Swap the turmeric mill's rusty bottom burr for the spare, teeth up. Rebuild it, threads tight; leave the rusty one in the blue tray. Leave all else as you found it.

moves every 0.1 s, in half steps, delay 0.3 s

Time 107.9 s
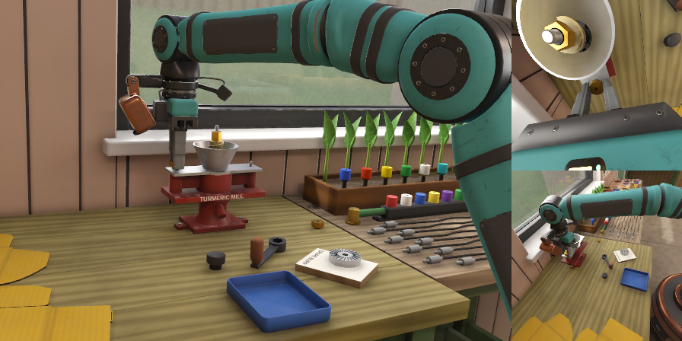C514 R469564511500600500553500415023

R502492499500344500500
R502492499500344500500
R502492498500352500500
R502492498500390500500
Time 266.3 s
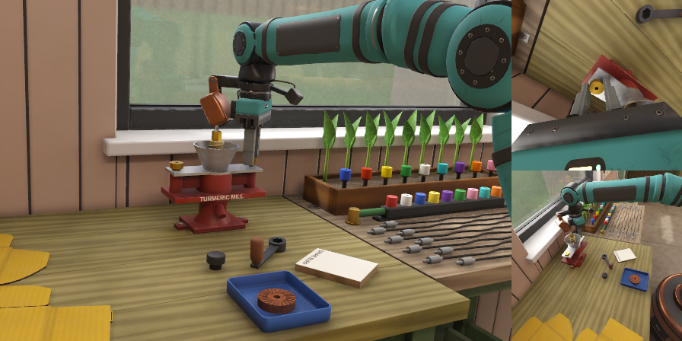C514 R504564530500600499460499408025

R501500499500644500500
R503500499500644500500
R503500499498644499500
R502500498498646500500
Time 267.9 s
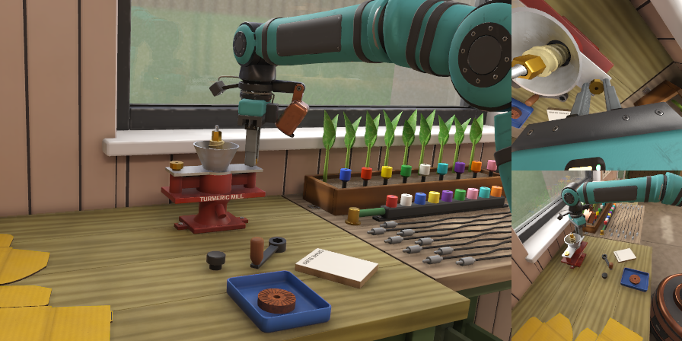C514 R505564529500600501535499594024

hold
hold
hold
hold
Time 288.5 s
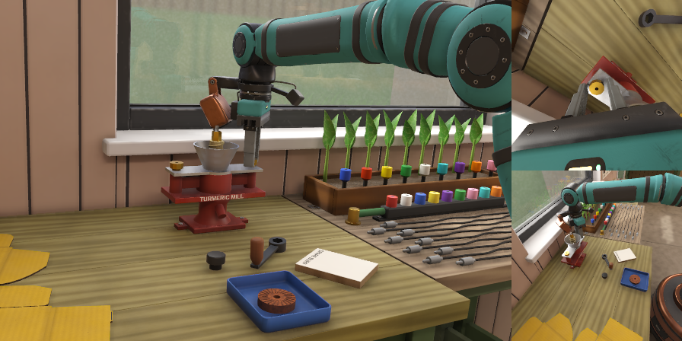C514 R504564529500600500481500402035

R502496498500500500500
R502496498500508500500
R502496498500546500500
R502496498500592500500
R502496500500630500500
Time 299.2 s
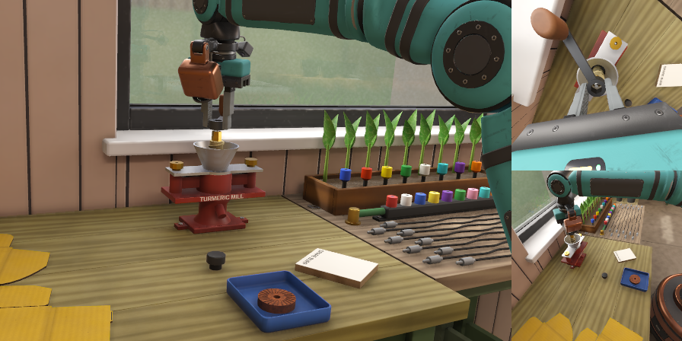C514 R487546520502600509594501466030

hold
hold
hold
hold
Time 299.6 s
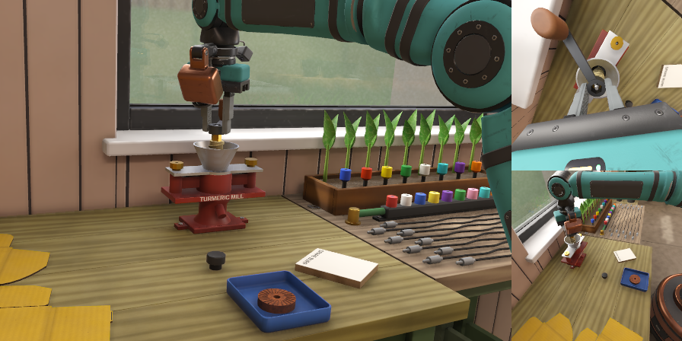C514 R487547520502600509594501466030

R504496499
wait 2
R504504499
R504514499
R504520499
R504518499
R504510499
hold
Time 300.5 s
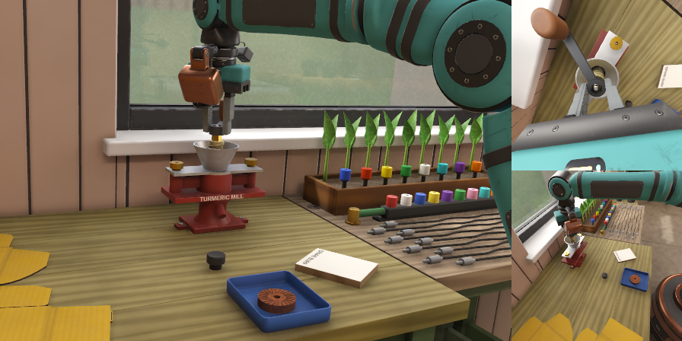C514 R487549520502600509594501466030

hold
hold
R504498499500500500518
hold
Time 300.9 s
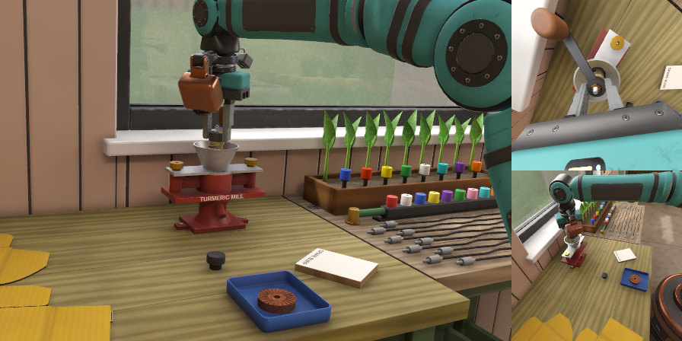C514 R487551520501600509594502466030

hold
hold
R502494499
R502476499
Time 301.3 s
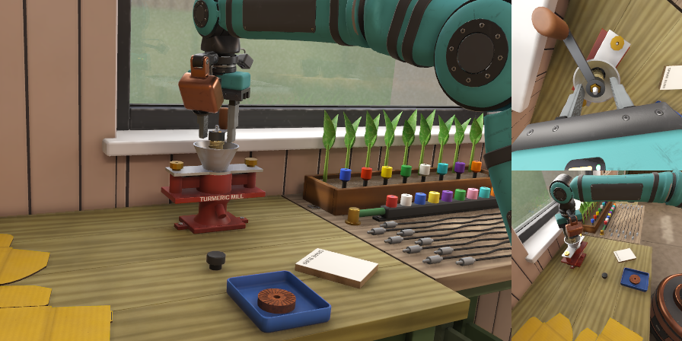C514 R487551520502600509594502466048

R501452497
R501424497
R503408490
R507430466498494501500
R509468433496488501500
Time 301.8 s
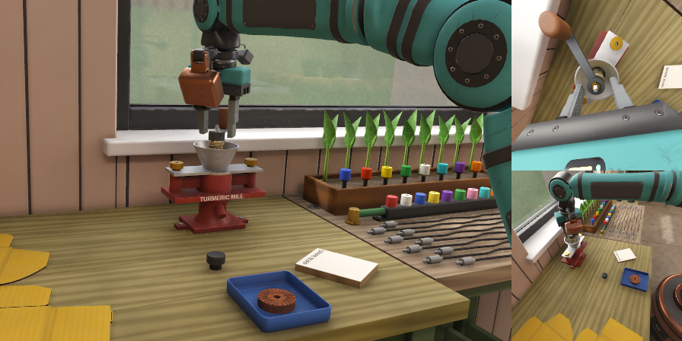C514 R487546520502600509594502466048

R512516404496484501500
R513548388496484501500
R512572385496486499500
R513584386494486500500
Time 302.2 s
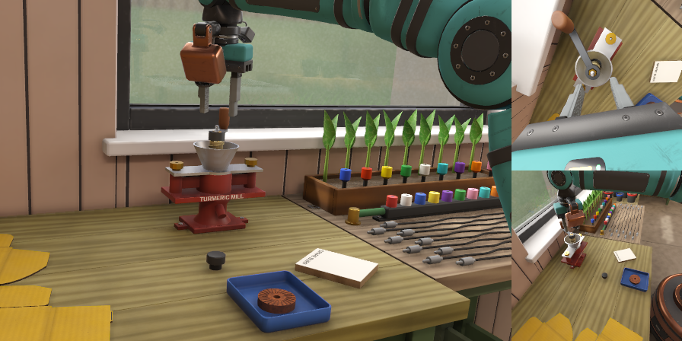C514 R488539513501600507595502470048

R513590389494486500500
R514594391494486501500
R514596394496488501500
R513600397496488501500
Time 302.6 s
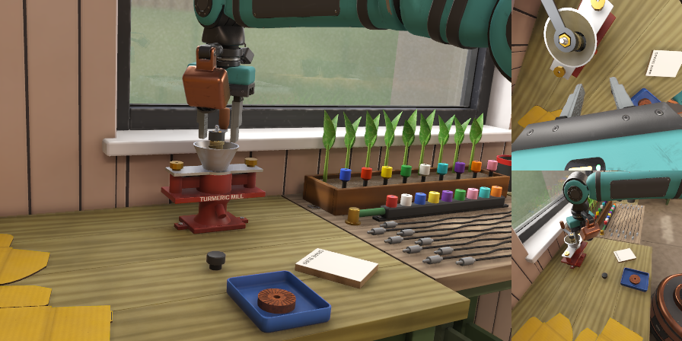C514 R489551495501600505597501478048

R512602402496488501500
R512604406494488501500
R511598419494488499500
R509590434496490499500
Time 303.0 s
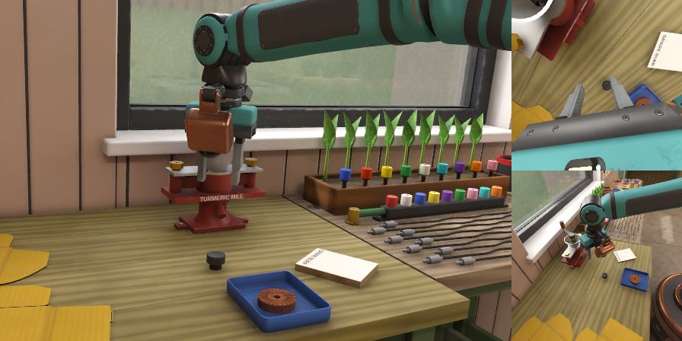C514 R491567479500600503599501484048

R507572457496492499500
R505554473498494500500
R505530485
R503514494
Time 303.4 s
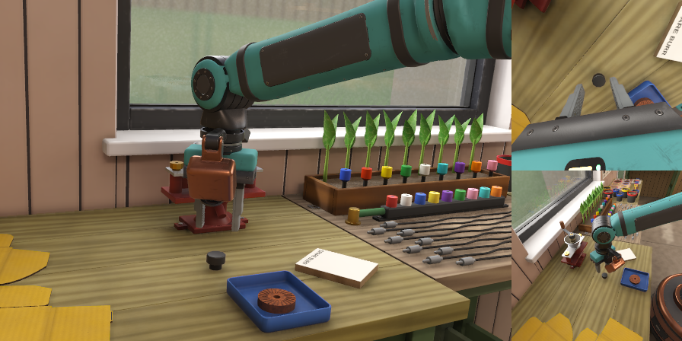C514 R492582468501600501599500490048

hold
hold
hold
hold
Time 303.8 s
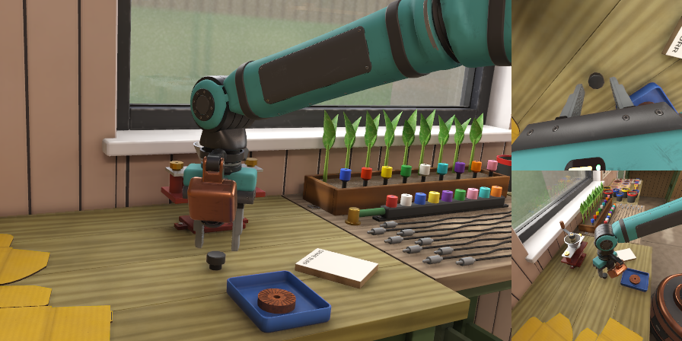C514 R492586467500600500600500492048

R502512500
R502526500
R502536498
R502534498
R502524498
hold
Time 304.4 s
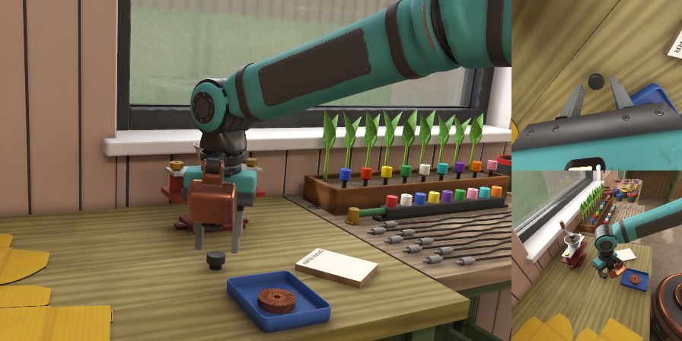C514 R492588467500600500600500491048

hold
hold
hold
R502496500500498500460
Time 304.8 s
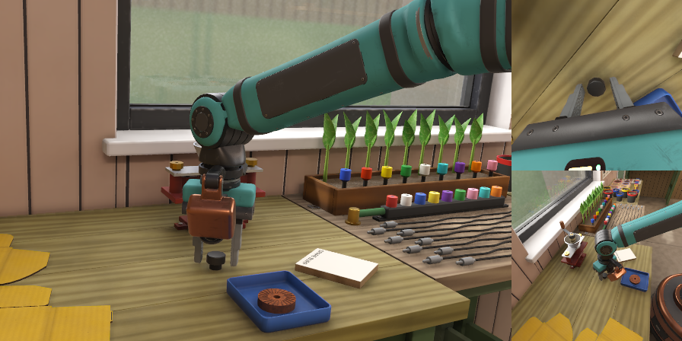C514 R492593467500600500600500491048

R502496500500498500460
R502496500500500500461
hold
R502494498
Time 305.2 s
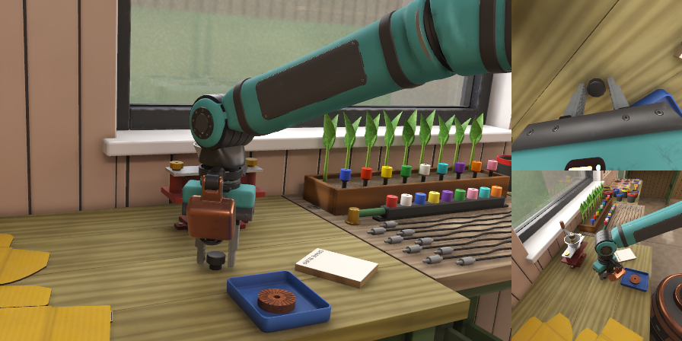C514 R492593467500600500600500492030

R502476500500498500500
R500454504500496502500
R500424524500488502500
R498402546500482500500
R496390566500478500500
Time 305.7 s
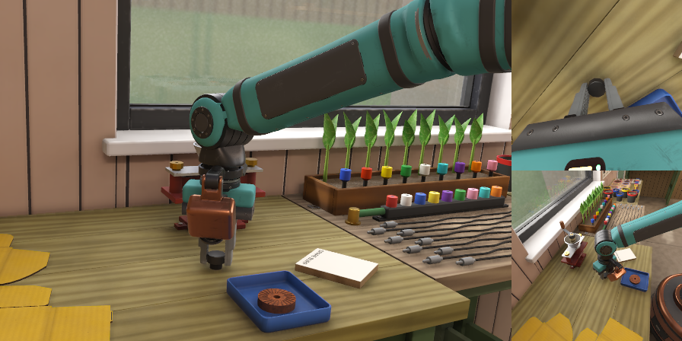C514 R492591467500600500600500492029

R493388580500478500500
R493390588500478500500
R494390594500478500500
R493392596500476500500
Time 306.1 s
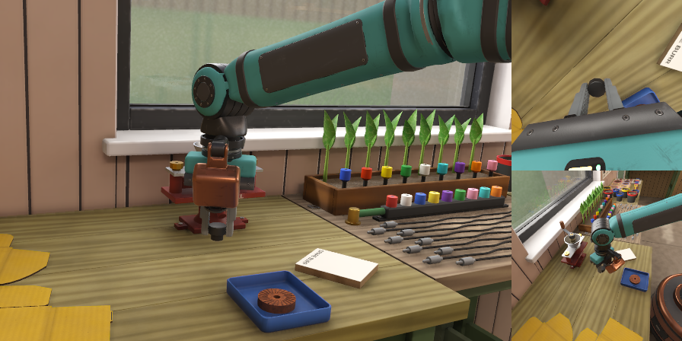C514 R491577474500600500600500501029

R494396600500476500500
R492398602502476500500
R492402604502476500500
R491406606502476500500
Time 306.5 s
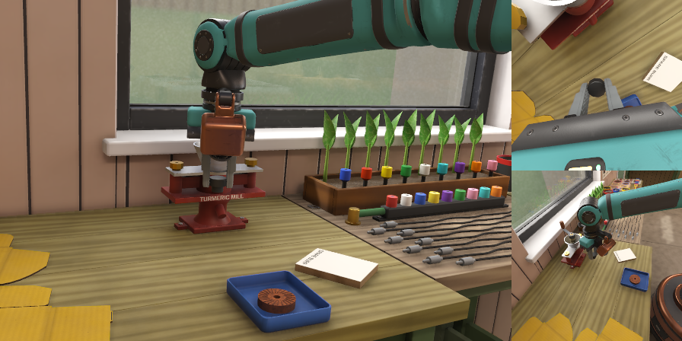C514 R490561488500600499599500513029

R491412607500474500500
R493426603500474500500
R494446594500474500500
R496474570502478501500
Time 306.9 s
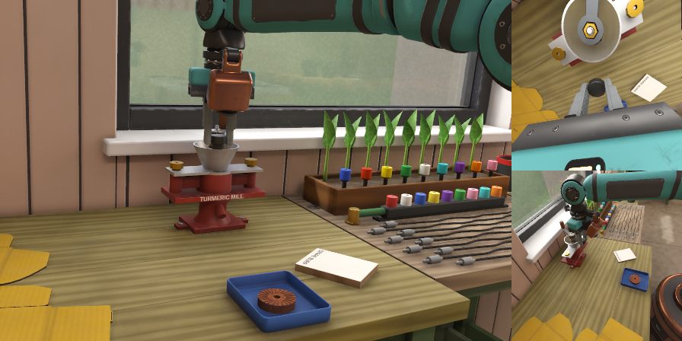C514 R488546504500600500597500526029

R498496546502482501500
R499506523
R501504509
hold
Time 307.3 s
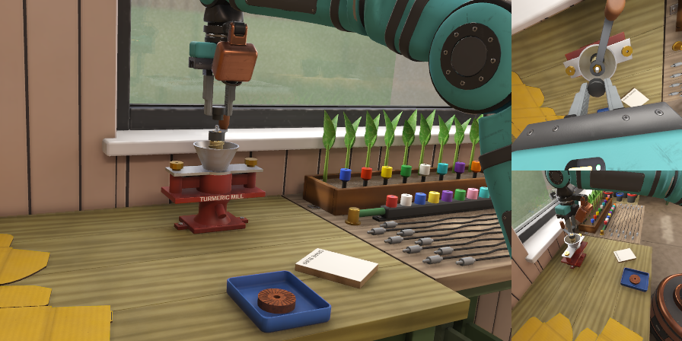C514 R487538518500600499592500539029

hold
hold
R503498499
hold
